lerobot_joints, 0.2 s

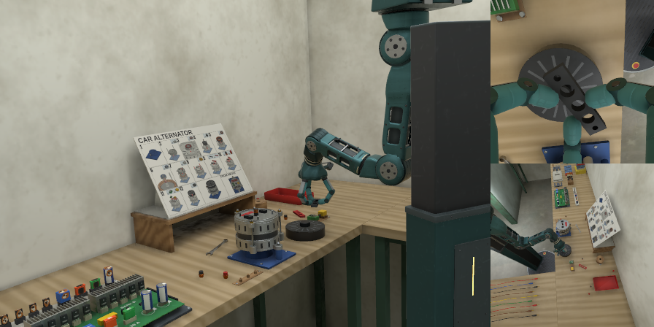R joints -30 -1 115 -25 -82 -144, 393 129 104, 0 -1 -100, -99 17 0, 28, tips 0 -23 136, 20 11 136, -18 10 135. Torso joints 821. Base. Camera -1039 893 552, 92 -34 -18, -35 -93 -6
{"j1.pos": -30.0, "j2.pos": -1.2, "j3.pos": 114.6, "j4.pos": -24.8, "j5.pos": -81.7, "j6.pos": -143.7, "grip.pos": 19, "thumb_x.pos": 0.0, "thumb_y.pos": -23.1, "thumb_z.pos": 135.5, "index_x.pos": 19.7, "index_y.pos": 11.4, "index_z.pos": 135.7, "middle_x.pos": -17.8, "middle_y.pos": 10.3, "middle_z.pos": 134.8, "t1.pos": 821.1, "forward.pos": 0.0, "left.pos": 0.0, "turn_left.pos": 0.0}

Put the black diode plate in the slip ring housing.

{"j1.pos": -29.7, "j2.pos": -1.2, "j3.pos": 114.6, "j4.pos": -24.6, "j5.pos": -81.5, "j6.pos": -143.9, "grip.pos": 9, "thumb_x.pos": 0.0, "thumb_y.pos": -22.7, "thumb_z.pos": 134.9, "index_x.pos": 16.6, "index_y.pos": 9.3, "index_z.pos": 134.5, "middle_x.pos": -16.6, "middle_y.pos": 9.7, "middle_z.pos": 134.0, "t1.pos": 821.1, "forward.pos": -44.6, "left.pos": -2.3, "turn_left.pos": 6.4}
